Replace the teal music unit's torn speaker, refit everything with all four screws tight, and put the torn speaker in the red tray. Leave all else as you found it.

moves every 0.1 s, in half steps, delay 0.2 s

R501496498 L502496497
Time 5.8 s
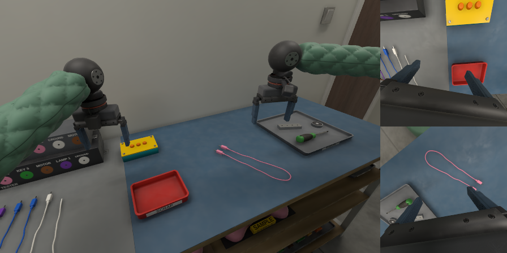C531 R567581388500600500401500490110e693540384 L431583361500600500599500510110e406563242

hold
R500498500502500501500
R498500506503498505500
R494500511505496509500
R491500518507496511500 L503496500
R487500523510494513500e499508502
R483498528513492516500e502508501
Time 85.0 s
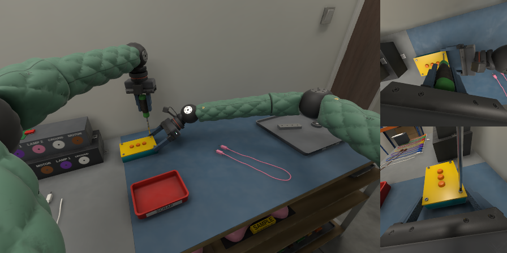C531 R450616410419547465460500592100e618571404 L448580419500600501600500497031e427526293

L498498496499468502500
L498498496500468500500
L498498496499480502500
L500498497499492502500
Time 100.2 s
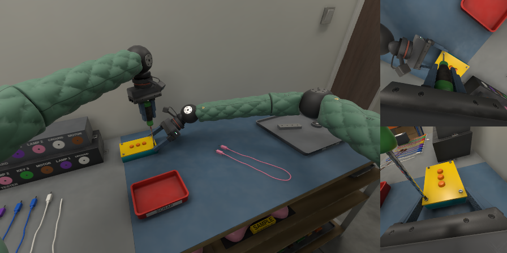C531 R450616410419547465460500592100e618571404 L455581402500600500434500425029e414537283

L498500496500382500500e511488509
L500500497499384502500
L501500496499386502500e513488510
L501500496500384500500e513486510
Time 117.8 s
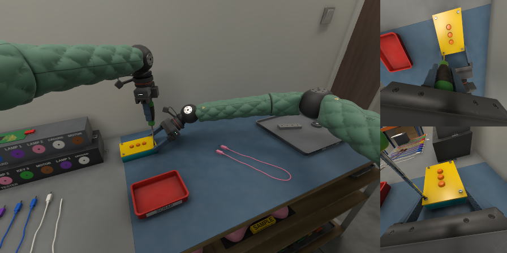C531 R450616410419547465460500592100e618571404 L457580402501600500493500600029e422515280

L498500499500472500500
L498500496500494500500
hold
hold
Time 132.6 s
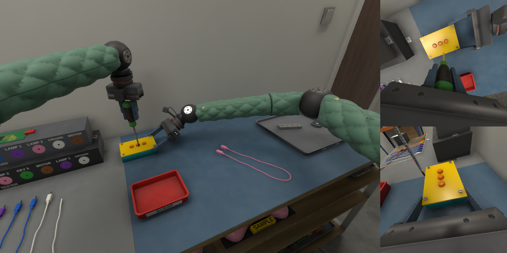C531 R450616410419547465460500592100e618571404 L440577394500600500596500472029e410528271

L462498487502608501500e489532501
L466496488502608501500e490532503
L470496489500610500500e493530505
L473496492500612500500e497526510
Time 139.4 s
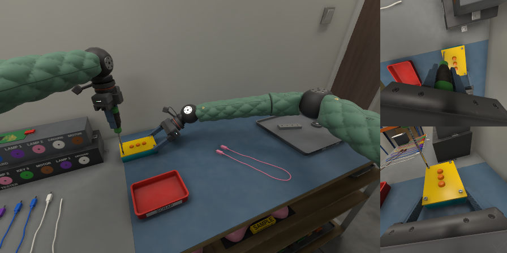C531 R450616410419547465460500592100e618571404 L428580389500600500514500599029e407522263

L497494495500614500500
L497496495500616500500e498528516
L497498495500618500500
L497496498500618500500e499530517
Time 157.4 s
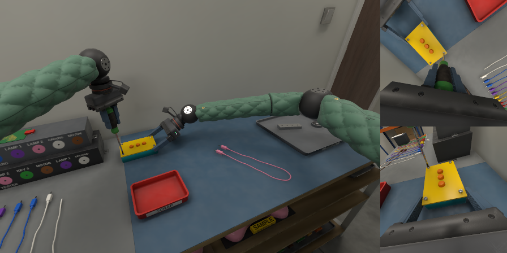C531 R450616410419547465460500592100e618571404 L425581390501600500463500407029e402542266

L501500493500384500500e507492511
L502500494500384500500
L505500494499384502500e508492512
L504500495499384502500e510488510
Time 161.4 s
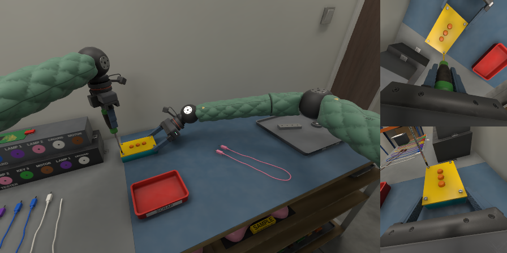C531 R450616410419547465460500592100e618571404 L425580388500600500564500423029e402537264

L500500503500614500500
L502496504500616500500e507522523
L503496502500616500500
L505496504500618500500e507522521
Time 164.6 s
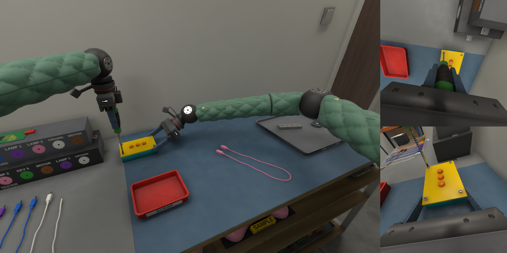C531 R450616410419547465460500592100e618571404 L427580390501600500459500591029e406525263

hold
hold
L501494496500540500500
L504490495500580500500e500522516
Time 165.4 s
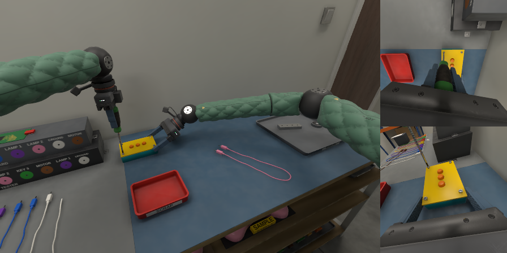C531 R450616410419547465460500592100e618571404 L427579389500600500493500600029e406525263

L498498493500616500500
L498496493500616500500e498530516
L497498495500618500500
L495494496500616500500e500526516
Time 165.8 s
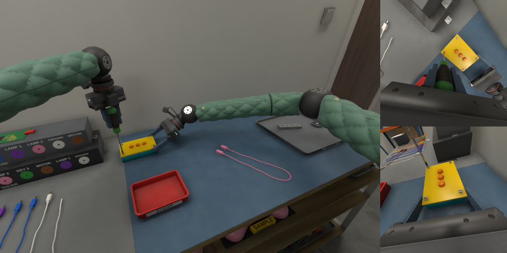C531 R450616410419547465460500592100e618571404 L427579388501600500570500572029e404530263

L497498498500616500500
L496496499500618500500e502524517
L496498499500614500500
L496496499502610501500e502522517
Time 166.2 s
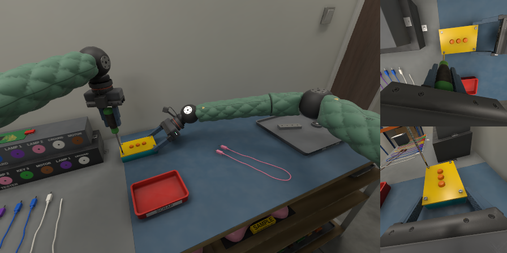C531 R450616410419547465460500592100e618571404 L426579388501600500600499496029e403534263

L497498500502610501500
L499494502500614500500e505520522
L500496503500614500500
L500496503500616500500e505522522
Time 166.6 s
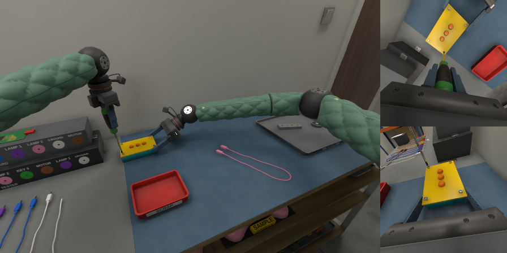C531 R450616410419547465460500592100e618571404 L425579388500600500567500426029e402538263

L499498504500616500500
L501496506502618501500e507520523
L502498504502616501500
L504498501500616500500e507518521
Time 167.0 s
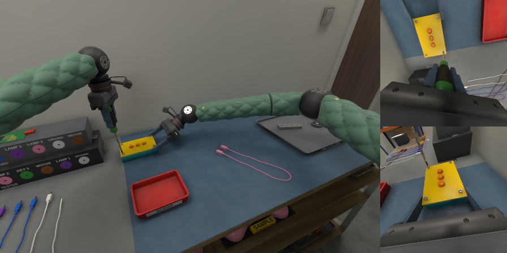C531 R450616410419547465460500592100e618571404 L425579389500600500490500400029e402541265

L504502501500616500500
L506504502500608500500e507522521
L503506500500542500500
L500504497500458500500e506504512
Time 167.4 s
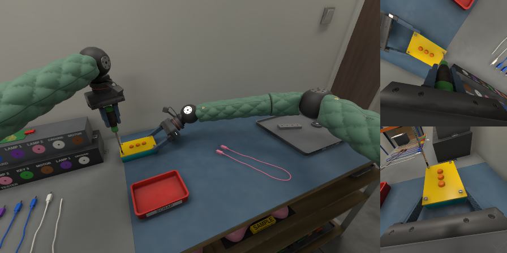C531 R450616410419547465460500592100e618571404 L425580390500600500420500440029e402543266

L497500495500402500500
L498500493499386502500e507496511
L498500493499386502500
L498500493499386502500e507494508
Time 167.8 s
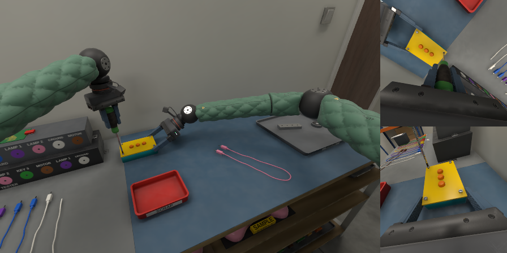C531 R450616410419547465460500592100e618571404 L425580390501600500442501419029e401544266

L501500493499388502500
L501500493499384502500e507492508
L502500494499386502500
L502500494500388500500e507492511
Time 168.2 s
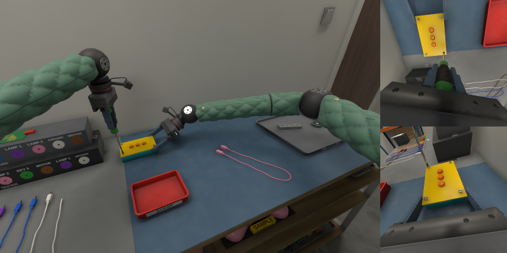C531 R450616410419547465460500592100e618571404 L425580389500600500519500402029e401541265

L505500494499390502500
L505500494499386502500e510488510
L505500497499386502500e512488514
L505500497500392500500
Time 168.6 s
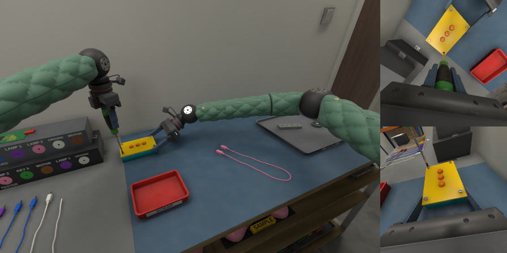C531 R450616410419547465460500592100e618571404 L425580388500600500584500446029e402538264

L504500498500426500500
L501500498500466500500
hold
hold
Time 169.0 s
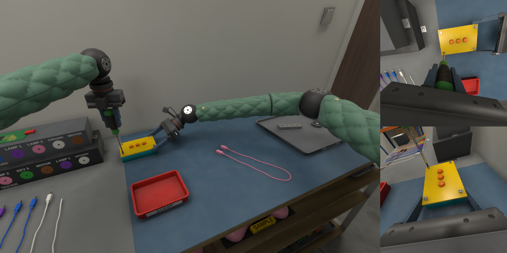C531 R450616410419547465460500592100e618571404 L426580388500600500600500506029e402535263

L502500497500476503500e507500513
L504500495499450502500
L502500497500438500500
L502500497500438500500e509496515
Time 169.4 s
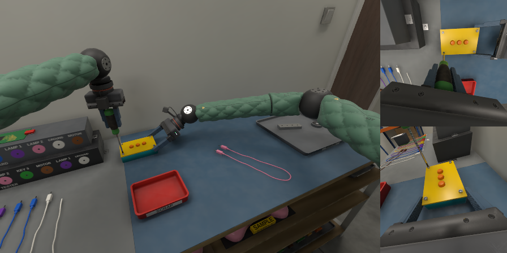C531 R450616410419547465460500592100e618571404 L426580388500600500598500518029e403535263

L503500500499440502500
L503498500499436502500
L503500500499436502500
L503500500500438500500e510496516
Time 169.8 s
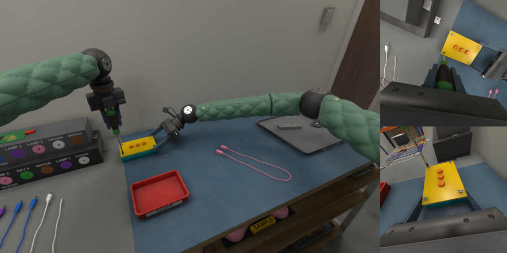C531 R450616410419547465460500592100e618571404 L427580388500600500581500559029e403532263

L503500500500438500500
L502500501500438500500
L502498501499438502500
L502498501499438502500e512494520
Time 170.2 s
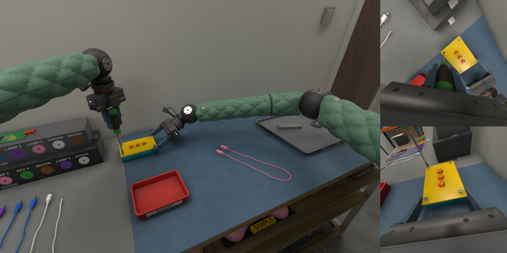C531 R450616410419547465460500592100e618571404 L427580388501600500546499589029e404530263

L502498501499440502500
L500498500500440500500
L500498500500438500500e510496516
L500498500500438500500
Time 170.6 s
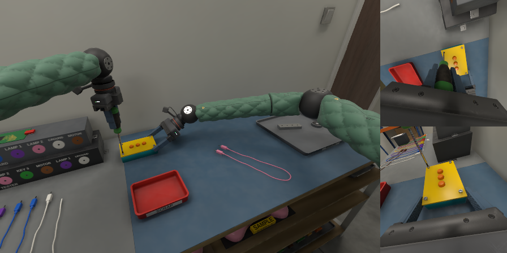C531 R450616410419547465460500592100e618571404 L427580389501600500509500600029e405528264

L500498500499438502500
L500498500499436502500
L498498499499438502500e512496517
L498498499499438502500
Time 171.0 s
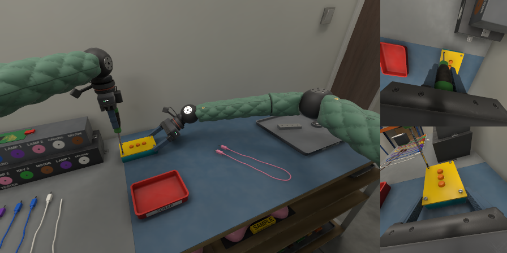C531 R450616410419547465460500592100e618571404 L427580390501600500459500591029e406525264

L498498499499440502500e513494518
L498498499499442502500
L498498499499462502500
hold
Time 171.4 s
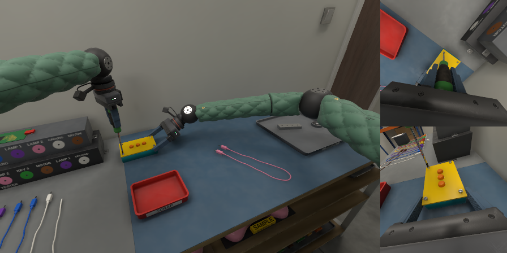C531 R450616410419547465460500592100e618571404 L427580390501600500424500565029e407523264

L500498497499498502500
hold
hold
L501496496499508502500
L502494497499518502500
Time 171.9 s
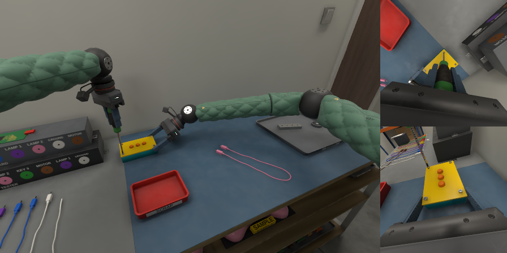C531 R450616410419547465460500592100e618571404 L427580390501600500417500556029e408522264

L502490497500532500500e506508518
L502486497500546500500
L502480494500570500500
L502480494500594500500e498526516
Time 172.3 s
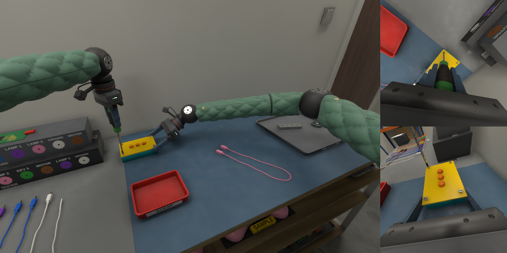C531 R450616410419547465460500592100e618571404 L427580390501600500427500569029e408522264

L502486497500608500500e498528519
L501492498500610500500e499528520
L498496503500608500500e500534523
L495496503500608500500
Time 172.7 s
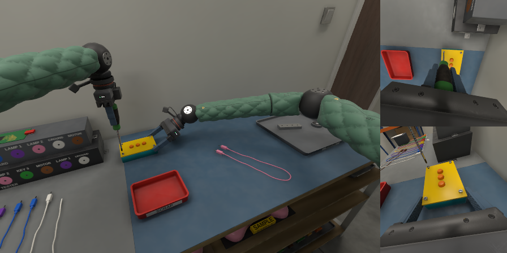C531 R450616410419547465460500592100e618571404 L427577389500600500487500599029e407524264

L492498507500610500500e502536530
L491496511500608500500e506528528
L492496514500608500500e509526533
L489496517502612501500e509528533
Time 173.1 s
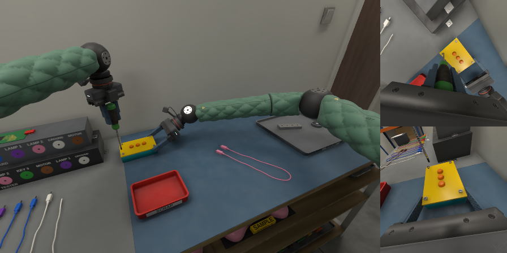C531 R450616410419547465460500592100e618571404 L426577391501600500560500580029e405529265

L488498518502612501500e509530533
L488498518500608500500e513528538
L487496520500610500500e514526540
L488496521500610500500e516528538
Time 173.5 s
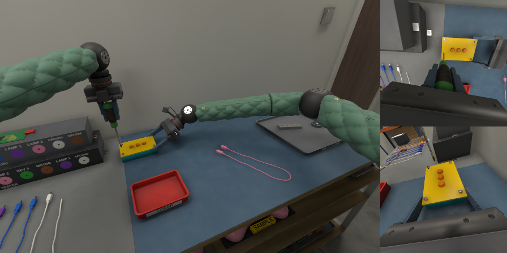C531 R450616410419547465460500592100e618571404 L423577395500600500599500513029e406533268

L488498521500608500500e517526539
L490498523502608501500e519524541
L490496523502608501500e520522542
L491498521502608501500e520520539
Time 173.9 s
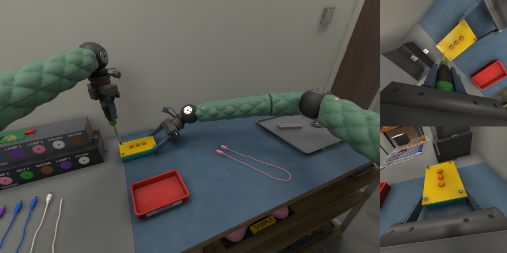C531 R450616410419547465460500592100e618571404 L420577400501600499579499439029e408537273

L491496521500610500500e522522540
L495494519500608500500e523520542
L496496517500610500500e523518539
L497498513502608501500e518520535
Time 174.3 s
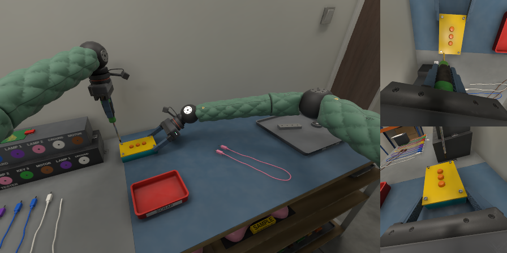C531 R450616410419547465460500592100e618571404 L418577405500600500512500401029e410539278

L500502510502610501500e515524530
L502506507500610500500e514524527
L505510504500612500500
L506510502500602500500e511524522
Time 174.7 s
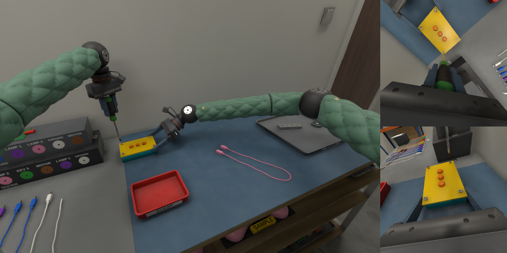C531 R450616410419547465460500592100e618571404 L417577408500600500439500421029e412541281

L503506500500566500500e511518519
hold
L500496497501504498500
hold
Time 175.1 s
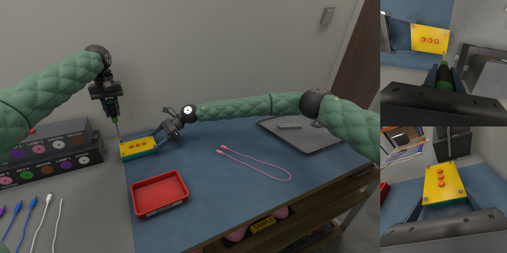C531 R450616410419547465460500592100e618571404 L418580409500600500405500469029e412543283

L501498498500500500500
hold
L502496497
hold
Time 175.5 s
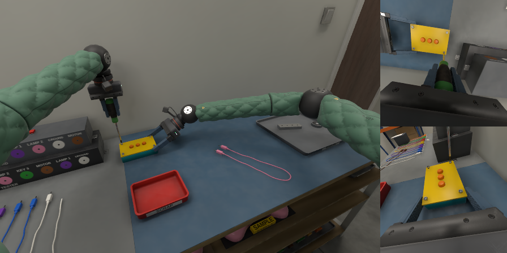C531 R450616410419547465460500592100e618571404 L418580409500600500405500469029e412544283

hold
hold
L498498499
L497500498
L497502498
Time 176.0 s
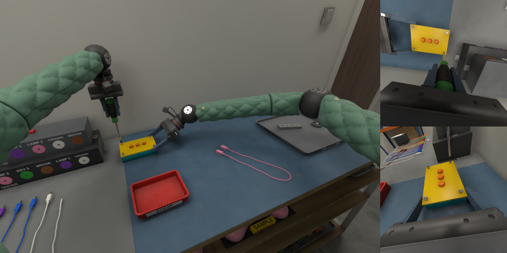C531 R450616410419547465460500592100e618571404 L418580408500600500405500469029e412544283

L500504497
L500504497
L500504497500494500500
L498506496500456500500
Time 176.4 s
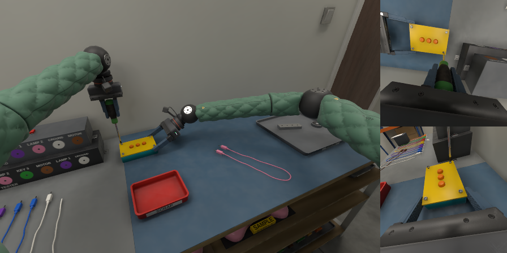C531 R450616410419547465460500592100e618571404 L417581408500600500405500469029e412544282

L498506496500416500500e508508512
L497506495500394500500
L495500493500390503500e508500512
L496500492500388503500e508496512
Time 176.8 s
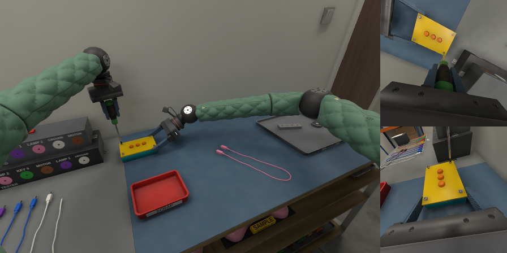C531 R450616410419547465460500592100e618571404 L417581408501600500424501435029e411545282

L499500492499390502500e510496510
L499500492499390502500
L502500491499388502500
L503500492499390502500e508504512
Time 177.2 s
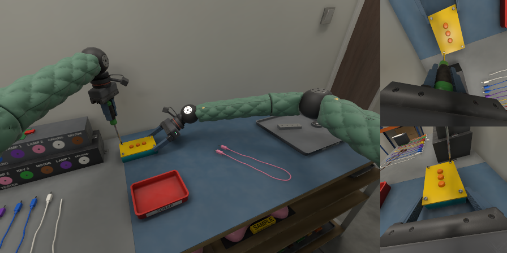C531 R450616410419547465460500592100e618571404 L417581407501600501494501400029e411542280

L502500494499392502500e512496514
L502500494500392500500
L504500495500396500500e510500513
L502500497499434502500
